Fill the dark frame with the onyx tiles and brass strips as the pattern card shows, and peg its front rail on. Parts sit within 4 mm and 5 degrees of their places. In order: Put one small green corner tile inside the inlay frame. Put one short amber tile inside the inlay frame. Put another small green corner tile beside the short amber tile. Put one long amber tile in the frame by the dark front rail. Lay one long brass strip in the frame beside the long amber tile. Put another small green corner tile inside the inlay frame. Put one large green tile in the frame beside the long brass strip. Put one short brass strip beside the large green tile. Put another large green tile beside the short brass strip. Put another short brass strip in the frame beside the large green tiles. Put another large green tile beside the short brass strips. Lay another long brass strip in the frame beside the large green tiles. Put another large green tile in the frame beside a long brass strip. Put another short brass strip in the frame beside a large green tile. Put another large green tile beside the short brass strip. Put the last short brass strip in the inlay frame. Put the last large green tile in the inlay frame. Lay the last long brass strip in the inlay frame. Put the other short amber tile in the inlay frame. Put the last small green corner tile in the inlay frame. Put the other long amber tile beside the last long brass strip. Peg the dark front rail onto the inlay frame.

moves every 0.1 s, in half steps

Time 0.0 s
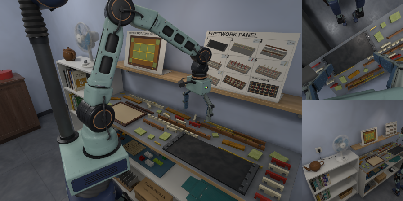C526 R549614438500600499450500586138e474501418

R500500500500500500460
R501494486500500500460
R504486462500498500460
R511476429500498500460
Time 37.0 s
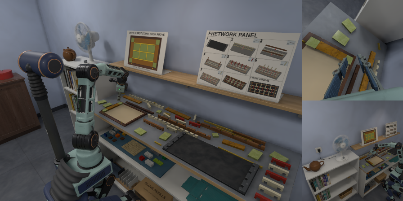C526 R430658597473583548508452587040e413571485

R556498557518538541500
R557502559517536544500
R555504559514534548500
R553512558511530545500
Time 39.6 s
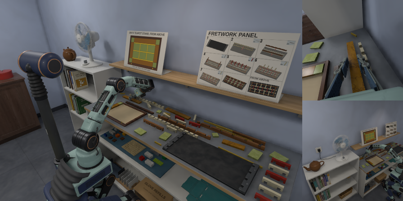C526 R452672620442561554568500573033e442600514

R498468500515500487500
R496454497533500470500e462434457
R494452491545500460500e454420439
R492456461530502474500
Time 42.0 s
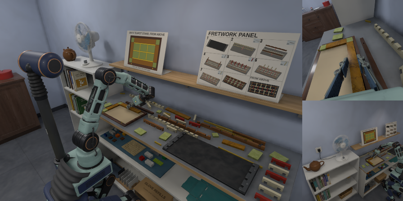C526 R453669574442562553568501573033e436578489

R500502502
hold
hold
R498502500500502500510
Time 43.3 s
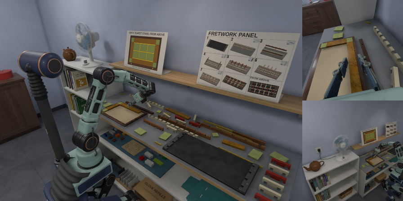C526 R457664572445566552565495576040e433575486

R569474465503472456500
R575484463502468453500
R576490461502464453500
R572496460501464455500
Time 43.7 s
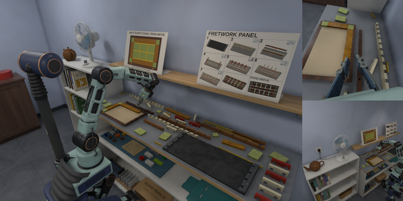C526 R472659564459581543542475587025e433574484

R572498458500462453500
R569500453500462451500
R565500452498462451500
R561502452496462452500
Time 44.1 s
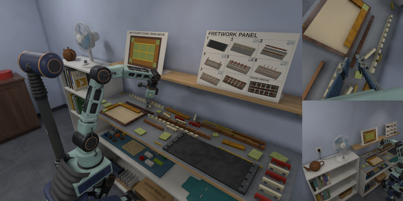C526 R489658553482593533499467594025e431572480

R563504454494462452500
R565504454491460453500
R568502459487460456500
R569504461482460457500
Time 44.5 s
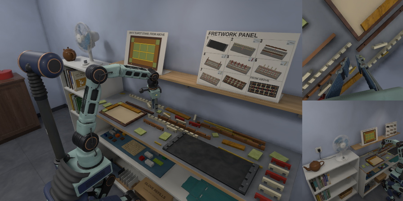C526 R503659543506597524461480590025e428570476

R569504461478460459500
R570502459476460460500
R568498459475460462500
R570494459471460461500
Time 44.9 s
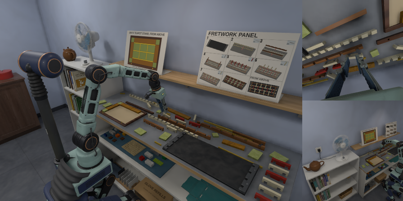C526 R519659534529595513433510573025e427570476

R570490459469462463500
R569492461467464464500
R570492459464464466500
R571496464461464469500e502508521
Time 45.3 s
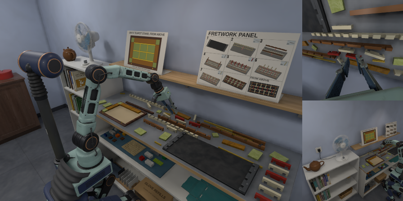C526 R534657525551586502422545544025e427570477

R573498464459468471500
R576498467455468472500
R578498467452470476500
R580498470450472477500
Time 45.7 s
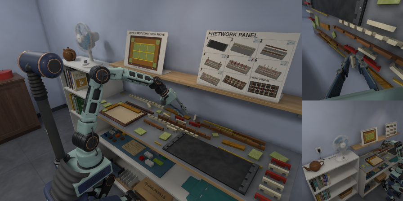C526 R551656517567573490427568504025e431574484

R580498472449474479500
R582500470447476481500
R582502470446478483500
R586504471444480486500
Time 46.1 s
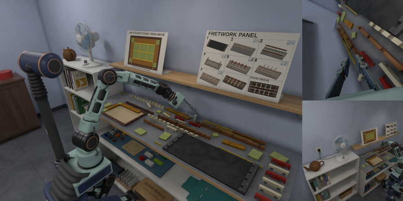C526 R568656511579557478439570463025e438581494

R589506474442482492500
R594514483445486501500
R597522488450490512500
R590530490461492520500
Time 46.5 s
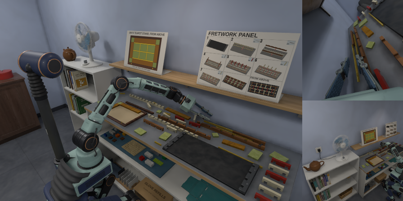C526 R589659507581548466444545431025e454596501

R575528491474494525500
R556522495485496523500
R536518495494496519500
R517510497498496510500
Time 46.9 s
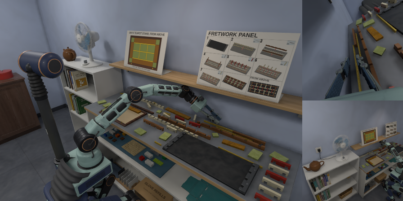C526 R601665505572557461440525424025e471611496

hold
hold
hold
R500500500500500500487
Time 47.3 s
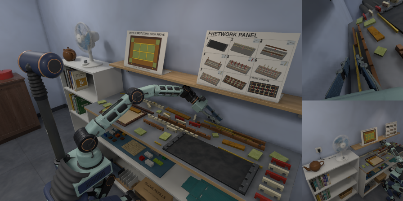C526 R602665505572558462440524424025e471611495

hold
hold
hold
R500500502
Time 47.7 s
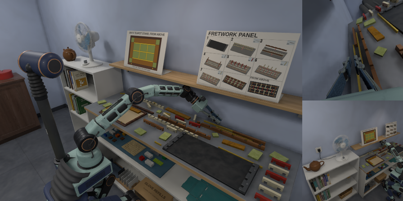C526 R602665504572558462440524424012e471611495

R496504507498498502500
R491508514495498505500
R494516511492498509500
R499522504490500508500
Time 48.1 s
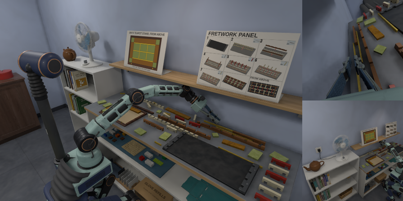C526 R600667507571559461440519422012e472613496

R500528500490500508500
R500526502
R500518500497500504500
R500512500
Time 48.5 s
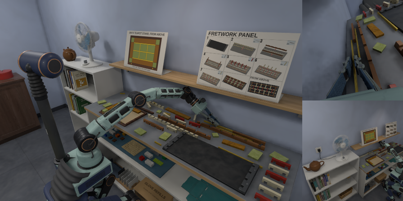C526 R600672507568560458440513421012e474618497

R500506500
hold
hold
R500500500500500500488
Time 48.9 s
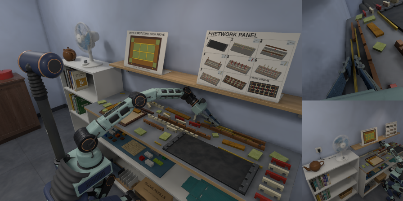C526 R600673507568560457440512421012e475619497

hold
hold
hold
hold
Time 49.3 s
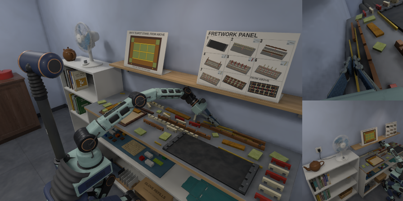C526 R600673507568560457440512421005e475619497

hold
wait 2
R500486500502500498500
R500470500505500495500
R500458498510500490500
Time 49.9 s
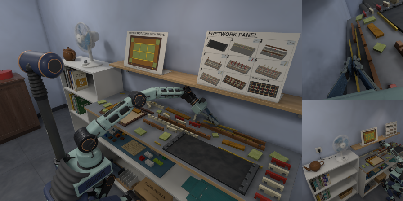C526 R601670507569560459440515422005e474616497

R494458499513500484500
R477460503513500476500
R451462510510502470500
R424464521508504471500
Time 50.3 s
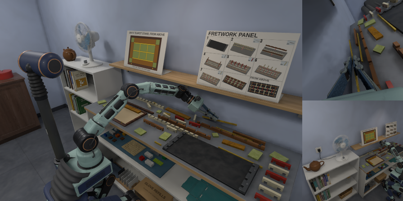C526 R596662508579550464444532424005e462602499

R405466533505506477500
R396478546499508487500
R394492555494510499500
R390498557493508505500
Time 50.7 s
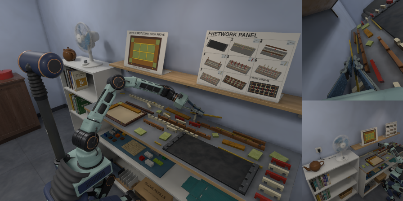C526 R574656518582542461445539426005e443594507

R385500553493504505500
R384502547494504507500
R384504547496504511500
R381504549495502513500
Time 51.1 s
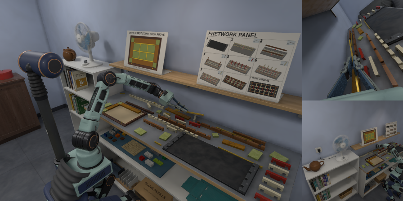C526 R549656529579544458442534426005e430588508

R382504547495502513500
R384506547496504511500
R384504547496502511500
R379506548496502511500
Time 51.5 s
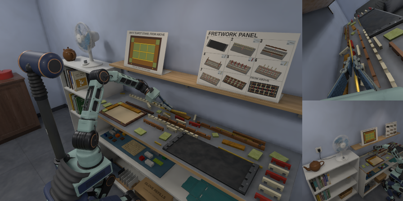C526 R526657538576549457439528425005e420584507

R380504544496502511500
R380506546496502511500
R380506544496502511500
R382506547496502511500
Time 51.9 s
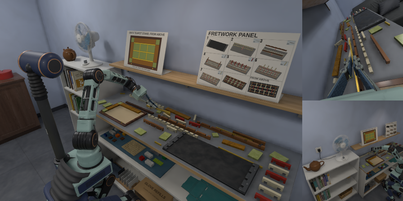C526 R497658549571554455437521425005e412583508

R382504547496500511500
R380506546498500512500
R378506544498502512500
R380508544496502511500e464524527
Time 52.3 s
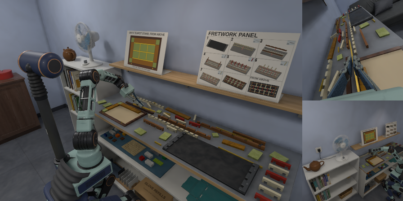C526 R472659559567558454436515425005e405586511

R382512545494500511500e461530531
R391518541494500509500
R411524532494500507500
R433522525
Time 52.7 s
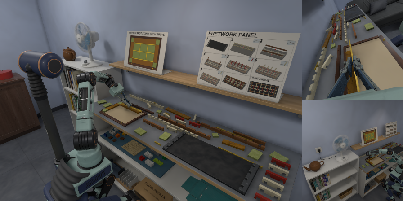C526 R449663568563561452435509425005e397592517

R456516517497500504500
R478508510
R493502503
hold
